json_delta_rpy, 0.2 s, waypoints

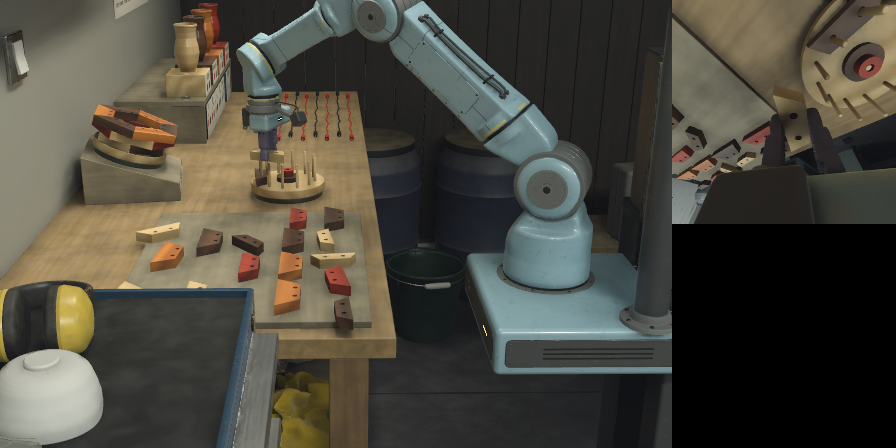R 568 -322 118, -2 0 -100, -43 -90 0, 23. Camera 429 1436 603, 0 -94 -34, -100 0 0

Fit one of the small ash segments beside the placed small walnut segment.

{"arm": {"position": {"x": -6.6, "y": -31.0, "z": -5.0}, "rotation": {"roll": 0.0, "pitch": 0.0, "yaw": 2.5}, "grip": 0.00}}
